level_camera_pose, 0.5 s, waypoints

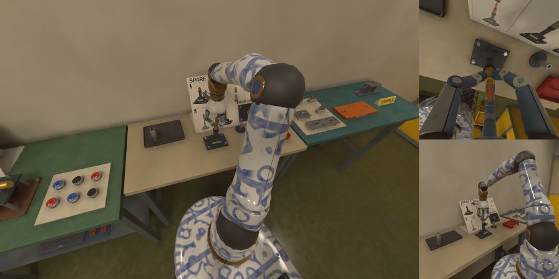R 32 537 559, 0 100 1, 99 0 10, 12, tips 0 -13 146, 14 6 146, -10 8 146. Base. Camera 679, 0 76 65, 100 0 0
R508634390500600501599500510012t500500500i500500500m500500500 B500500500

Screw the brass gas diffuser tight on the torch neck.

R508632390500600500600500510017t500497500i503502500m498501501
